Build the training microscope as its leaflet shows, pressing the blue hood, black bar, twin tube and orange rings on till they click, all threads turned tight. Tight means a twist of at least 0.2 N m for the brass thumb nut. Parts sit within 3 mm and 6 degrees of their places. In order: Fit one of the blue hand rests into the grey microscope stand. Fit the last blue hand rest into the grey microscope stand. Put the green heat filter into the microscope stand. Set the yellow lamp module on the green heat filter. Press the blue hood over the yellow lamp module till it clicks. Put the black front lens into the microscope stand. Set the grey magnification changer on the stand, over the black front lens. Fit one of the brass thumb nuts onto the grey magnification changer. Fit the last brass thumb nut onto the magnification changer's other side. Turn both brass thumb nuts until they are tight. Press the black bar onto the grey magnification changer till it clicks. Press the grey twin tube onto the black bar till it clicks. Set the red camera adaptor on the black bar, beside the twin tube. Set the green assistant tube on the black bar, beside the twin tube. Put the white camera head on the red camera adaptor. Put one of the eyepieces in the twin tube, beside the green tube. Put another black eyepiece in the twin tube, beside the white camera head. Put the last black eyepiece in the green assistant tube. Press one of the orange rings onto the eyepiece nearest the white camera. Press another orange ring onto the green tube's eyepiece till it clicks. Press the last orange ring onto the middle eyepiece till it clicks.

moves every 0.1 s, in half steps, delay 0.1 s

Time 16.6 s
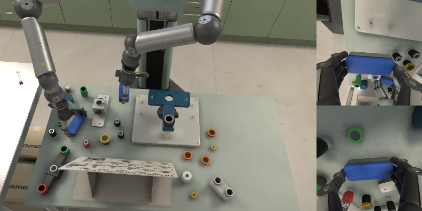C556 R409787411517598495534499594104t500437645i523559647m500559647r477559647e382664469 L470752441481598499502500400104t500563645i523441647m500441647r477441647e552649433

L573426491500502500500
L582436491
L588444489501502498500
L594456490
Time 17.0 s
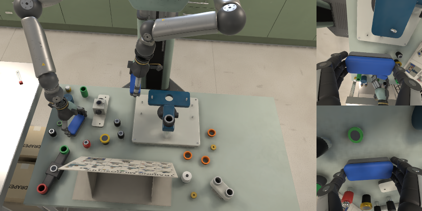C556 R409787411517598495534499594104t500437645i523559647m500559647r477559647e381665469 L486737439481598500501500400104t500563645i523441647m500441647r477441647e571639434

L597464487
L599472488500502500500
L602480487e595484533
L602488487e591488538
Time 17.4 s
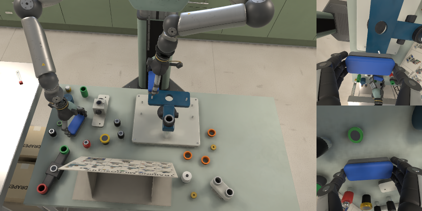C556 R409787411517598495534499594104t500437645i523559647m500559647r477559647e381665469 L508729435481598500500500400104t500563645i523441647m500441647r477441647e594634440

L604494488e593500543
L604500488500502500500e588508547
L604508488e580510550
L604516488e577516553
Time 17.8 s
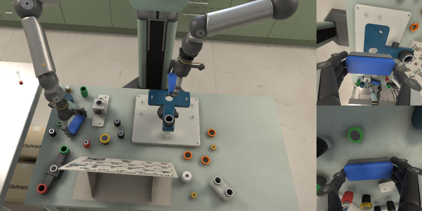C556 R409787411517598495534499594104t500437645i523559647m500559647r477559647e381665469 L530729432481598500499500400104t500563645i523441647m500441647r477441647e614635450

L601522489501502498500e570520552
L596530489e559522549
L595538488e551524547
L589548490e545528544
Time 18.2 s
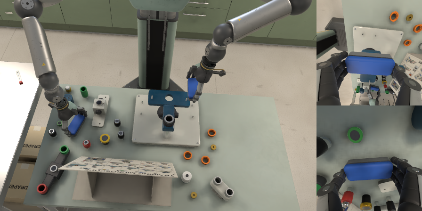C556 R409787411517598495534499594104t500437645i523559647m500559647r477559647e381665469 L552735429481598500498500400104t500563645i523441647m500441647r477441647e629640462

L582556491498502499500e535530537
L578566491e526532528
L566574492e518534518
L554582495e506536505
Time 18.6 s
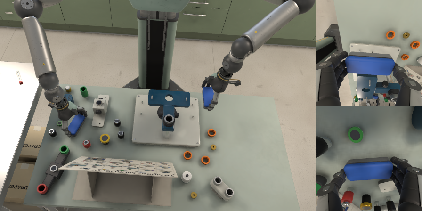C556 R409787411517598495534499594104t500437645i523559647m500559647r477559647e381665469 L570749426481598500497500400104t500563645i523441647m500441647r477441647e635648469

L541588498498502499500e501544498
L525584499498502499500e495550493
L513570502e489540486
L504540502
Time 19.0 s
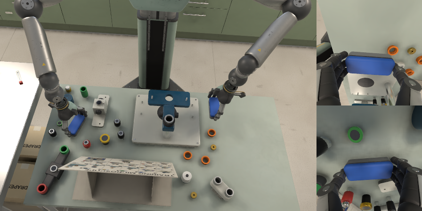C556 R409787411517598495534499594104t500437645i523559647m500559647r477559647e381665469 L578768425482598500496500400104t500563645i523441647m500441647r477441647e635657468

L501516503
hold
hold
hold
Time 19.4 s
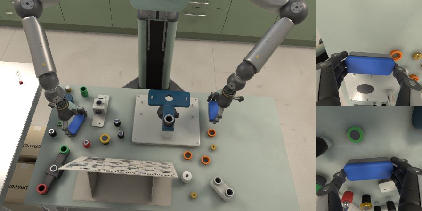C556 R409787411517598495534499594104t500437645i523559647m500559647r477559647e381665469 L578772424482598500496499400104t500563645i523441647m500441647r477441647e634658468

hold
hold
L499498502
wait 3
R501468503500498500500
R506438505500496500500
R522418511500494500500
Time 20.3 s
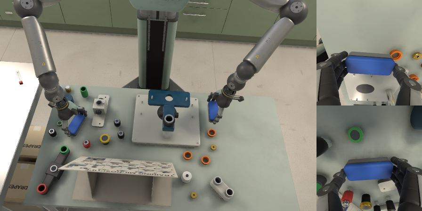C556 R410782411517598495533499594104t500437645i523559647m500559647r477559647e379661471 L578772424482598500496499400104t500563645i523441647m500441647r477441647e634658468

R542412518500492500500
R562420524499492502500
R577436529499492502500e503468495
R589452532500490500500
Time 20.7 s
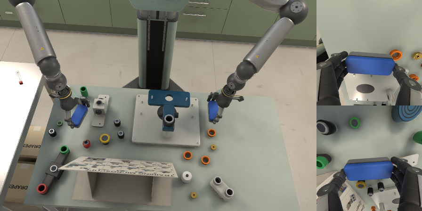C556 R420765415517599495528500596104t500437645i523559647m500559647r477559647e377653473 L578772425482598500496499400104t500563645i523441647m500441647r477441647e634658468

R592464534502490501500
R598476537502490501500
R599484535500490500500
R598492537500490500500e539498457
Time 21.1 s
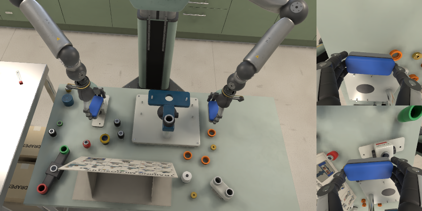C556 R441758422516599497520500598104t500437645i523559647m500559647r477559647e382652467 L578772424482598500496499400104t500563645i523441647m500441647r477441647e634658468

R600500537501492498500e545502453
R599506535501492498500e553510450
R600512533500490500500e563514448
R600520533500490500500e573520446
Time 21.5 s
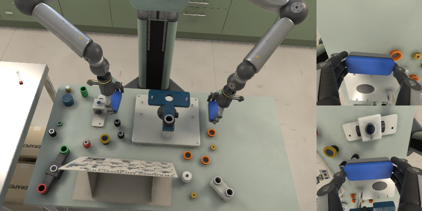C556 R463759429517599498514499599104t500437645i523559647m500559647r477559647e394653456 L578772424482598500496499400104t500563645i523441647m500441647r477441647e634658468

R596528531500490500500
R590538526498490499500
R579546521498492499500
R551550514500494500500
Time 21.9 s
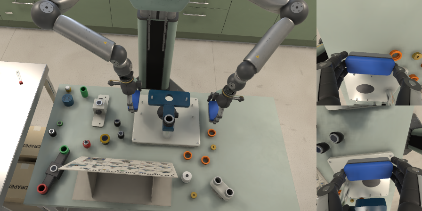C556 R484767435516599499506500600104t500437645i523559647m500559647r477559647e410661447 L578772424482598500496499400104t500563645i523441647m500441647r477441647e634658468

R524544505
R507528504
R499510502
R497500501
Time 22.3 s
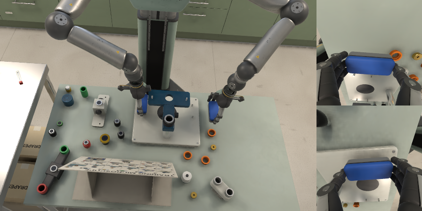C556 R489775436516599500504500600104t500437645i523559647m500559647r477559647e414666445 L578772424482598500496499400104t500563645i523441647m500441647r477441647e634658468

hold
hold
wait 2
R496498503
R495498502
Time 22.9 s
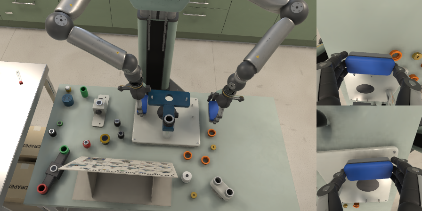C556 R489775435516599500504500600104t500437645i523559647m500559647r477559647e414666445 L578772424482598500496499400104t500563645i523441647m500441647r477441647e634658468

hold
hold
hold
R496502503501500498500
R494508504
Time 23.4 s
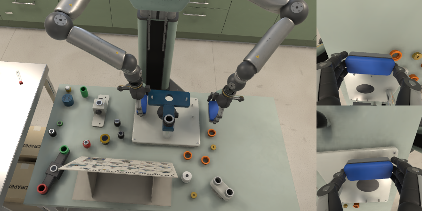C556 R489775435516599500504500600104t500437645i523559647m500559647r477559647e414666446 L578772424482598500496499400104t500563645i523441647m500441647r477441647e634658468

R494510504501500498500
R496510503
R499508502
R499508502
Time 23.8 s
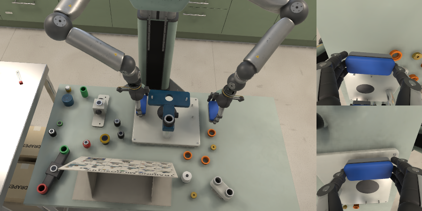C556 R488778436517598500504499600104t500437645i523559647m500559647r477559647e413668446 L578772424482598500496499400104t500563645i523441647m500441647r477441647e634658468

R499506502
R498506504
R496504503
R497502501
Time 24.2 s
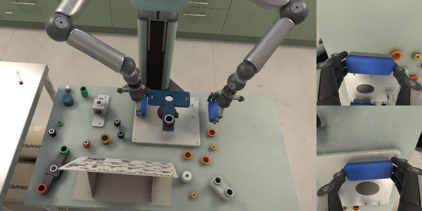C556 R488780436517598500504499600104t500437645i523559647m500559647r477559647e413669446 L578772424482598500496499400104t500563645i523441647m500441647r477441647e634658468

hold
hold
R498498504
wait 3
R499504502
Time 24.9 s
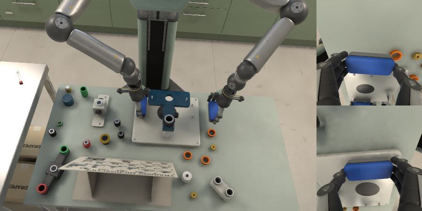C556 R488780436517598500504499600104t500437645i523559647m500559647r477559647e413669446 L578772424482598500496499400104t500563645i523441647m500441647r477441647e634658468

R499510502t500526501i500486501m500486501r500486501
R499508502t500509502i500495501m500495501r500495501
Rt500499500i500501500m500501500r500501500
hold
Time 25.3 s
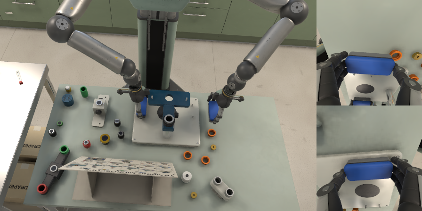C556 R489781436517598500504499600108t500435645i523561647m500561647r477561647e414670446 L578772424482598500496499400104t500563645i523441647m500441647r477441647e634658468

Ri500501500m500501500r500501500
Rt500500501
Rt500498500i500503500m500503500r500503500
Rt500494500i500507500m500507500r500507500
Rt500492499i500509500m500509500r500509500
Ri500507500m500507500r500507500
Rt500496500
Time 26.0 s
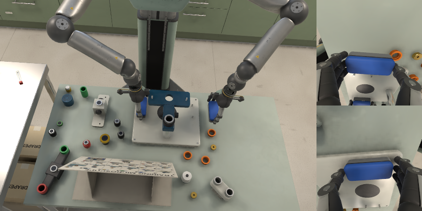C556 R489782436517598500504499600124t500428645i523570647m500570647r477570647e414670446 L578772424482598500496499400104t500563645i523441647m500441647r477441647e634658468

hold
hold
hold
R497494501t500503500i500498500m500498500r500498500e504492497 L494496504
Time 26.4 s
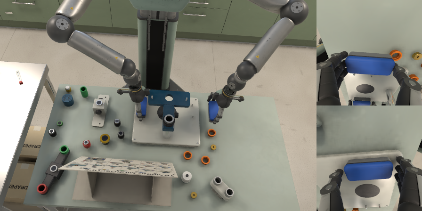C556 R489782436517598500504499600126t500426645i523572647m500572647r477572647e414670446 L578772424482598500496499400104t500563645i523441647m500441647r477441647e634658468

R496474503t500507500i500495500m500495500r500495500e497478496 L476490508
R492454503t500509500i500492500m500492500r500492500 L453484515
R468444498502508501500t500510500i500490500m500490500r500490500 L430482521501500498500
R439446493503516504500t500509500i500490500m500490500r500490500 L414482525
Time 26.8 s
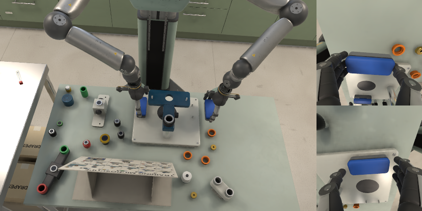C556 R486773435517599500507499600110t500435645i523563647m500563647r477563647e410664447 L569770427482598500496500400104t500563645i523441647m500441647r477441647e632658464

R415454487503520504500t500507500i500490500m500490500r500490500 L415490523501500498500
R404464482505520504500t500506500i500489500m500489500r500489500 L431504522e458508457
R399472480504522506500t500506500i500489500m500489500r500489500 L457520515
R399480480502522505500t500507500i500489500m500489500r500489500 L484528506
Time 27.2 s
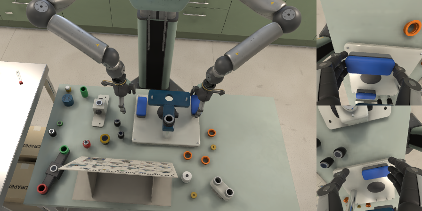C556 R465765432513599500523497597089t500443646i523550647m500550647r477550647e396657455 L554771431483599501496500400104t500563645i523441647m500441647r477441647e624660456

R400484478502522505500t500508500i500489500m500489500r500489500e447478541 L498522504500500500500
R400486478504522506500t500509500i500489500m500489500r500489500e457480539 L501510503
R400490478502520505500t500509500i500488500m500488500r500488500e458488535
R398496477502520505500t500510499i500495500m500495500r500495500e464492533
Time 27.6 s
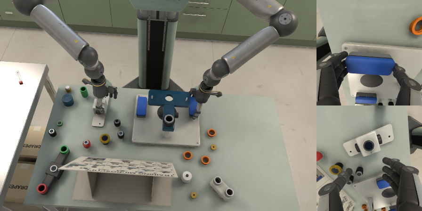C556 R443762426510600500539496592067t500451646i523536647m500536647r477536647e384653465 L554775431483599501496500400104t500563645i523441647m500441647r477441647e623662456

R399498475502522505500t500510499i500495500m500495500r500495500e470494530
R399500475502522505500t500509500i500496500m500496500r500496500
R396504476502522505500t500510500
R399506475499522506500t500504499i500497499m500497499r500497499
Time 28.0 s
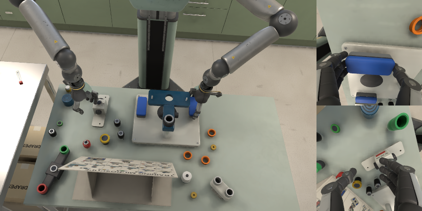C556 R420763421506600500554496584052t500462645i523531647m500531647r477531647e378653472 L554775432483599501496500400104t500563645i523441647m500441647r477441647e623662456

R400512476499522506500t500516497i500491498m500491498r500491498
R400518476502522505500t500502500i500500499m500500499r500500499
R407528477500522504500t500503500i500500501m500500501r500500501e503512495
R415538479499522506500t500497501i500504501m500504501r500504501e510516489
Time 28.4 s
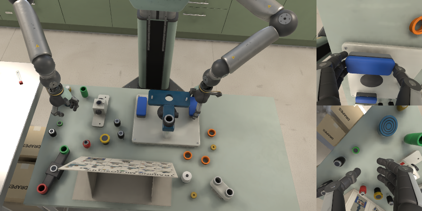C556 R398768415503600500567498574041t500469644i523528646m500528646r477528646e376655474 L554774432483599501496500400104t500563645i523441647m500441647r477441647e623662456

R438548485499516506500e515524483
R470548492498510504500
R487532498499506502500
R497512501
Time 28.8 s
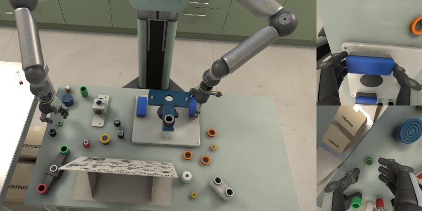C556 R388777413500600501574499567045t500468645i523530647m500530647r477530647e378660472 L554775431483599501496500400104t500563645i523441647m500441647r477441647e623662456

hold
hold
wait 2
R504498502
hold
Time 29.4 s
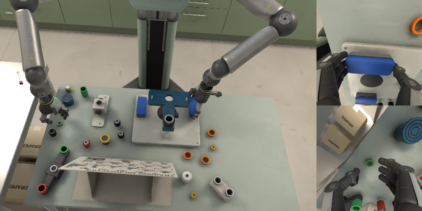C556 R388778413500600500574500567045t500468645i523530647m500530647r477530647e378660472 L554775432483599501496500400104t500563645i523441647m500441647r477441647e623662456

hold
hold
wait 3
L501500498
L500504496
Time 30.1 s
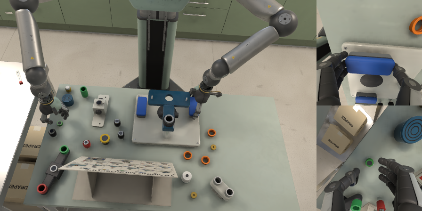C556 R389778413500600500574500567045t500468645i523530647m500530647r477530647e379660471 L554775431483599501496500400104t500563645i523441647m500441647r477441647e623662456

L501506498
R501500503 L501508503
R502514501 L501508503497500501500
R503532499 L501508503
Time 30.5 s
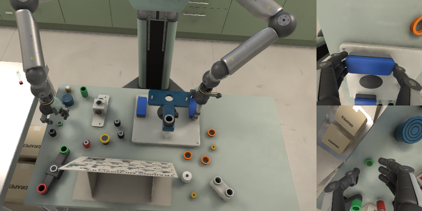C556 R389779413500600500574500567045t500468645i523530647m500530647r477530647e379661471 L554777431483599500496500400104t500563645i523441647m500441647r477441647e622663455

R503538499 L502506501
R501534498501500498500 L500506500
R500528500 L501506503
R501520503498500499500 L501502503
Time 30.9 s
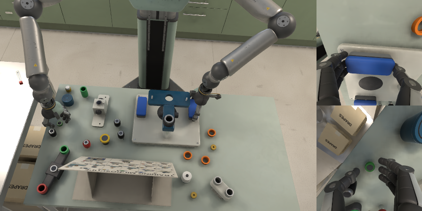C556 R389787412501600501574498567045t500468645i523530647m500530647r477530647e382666468 L554779431483599500496499400104t500563645i523441647m500441647r477441647e622664455

R503508504 L501500503
hold
R501498503
Rt500502500i500498500m500498500r500498500
Rt500505500i500495500m500495500r500495500
